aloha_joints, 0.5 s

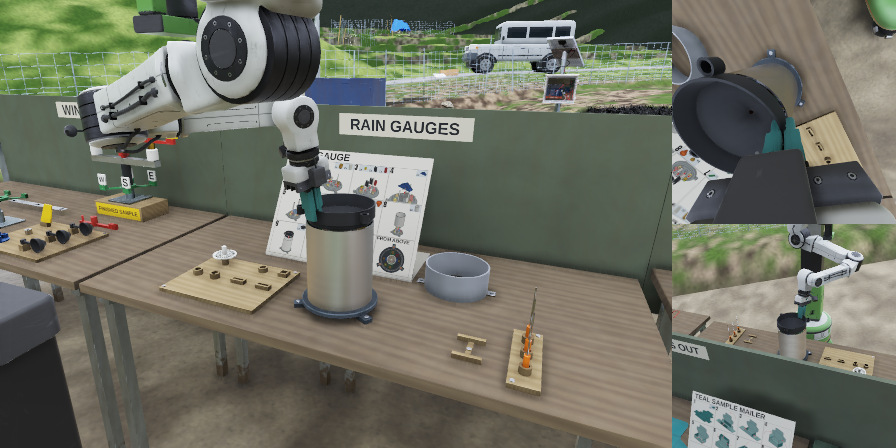R joints -81 76 97 117 -72 -80 78, 711 110 245, 17 -8 -98, -89 41 -19, 7. Torso joints 541. Base. Camera -149 -286 548, 88 35 -33, 37 -93 0
[-1.407, 1.319, 1.685, 2.033, -1.257, -1.397, 1.364, 0.08, 0.541, 0.000, 0.000, 0.000]

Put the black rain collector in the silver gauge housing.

[-1.414, 1.302, 1.703, 2.028, -1.233, -1.381, 1.371, 0.00, 0.541, 0.000, 0.000, 0.000]
